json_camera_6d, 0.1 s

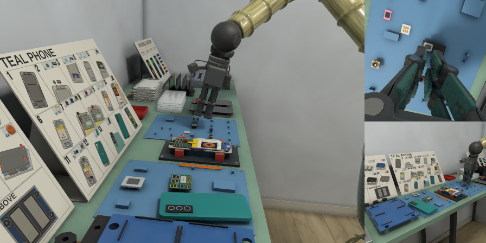R 67 -33 930, -25 90 35, 12 -33 94, 9. Camera 338, 4 -94 -34
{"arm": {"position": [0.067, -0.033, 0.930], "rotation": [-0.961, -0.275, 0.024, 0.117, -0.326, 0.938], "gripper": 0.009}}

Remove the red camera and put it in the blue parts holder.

{"arm": {"position": [0.074, -0.026, 0.954], "rotation": [-0.962, -0.272, 0.025, 0.119, -0.332, 0.936], "gripper": 0.000}}
